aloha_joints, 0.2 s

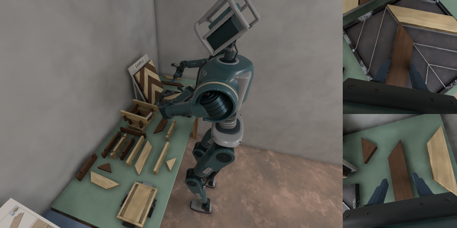R joints 17 66 -27 65 -95 44 -22, 488 -588 40, 52 3 -86, 3 -100 -2, 60. L joints 55 -17 -103 82 -152 74 63, 317 -232 38, 41 -29 -86, -71 -70 -10, 47. Torso joints 455. Base. Camera 41 801 837, 24 -73 -64, -95 -31 -2
[0.966, -0.289, -1.799, 1.429, -2.653, 1.292, 1.097, 0.43, 0.301, 1.157, -0.468, 1.134, -1.666, 0.773, -0.375, 0.55, 0.455, 0.000, 0.000, 0.000]

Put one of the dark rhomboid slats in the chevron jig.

[0.957, -0.271, -1.791, 1.435, -2.656, 1.258, 1.100, 0.35, 0.322, 1.123, -0.478, 1.095, -1.677, 0.767, -0.398, 0.55, 0.455, 0.000, 0.000, 0.000]
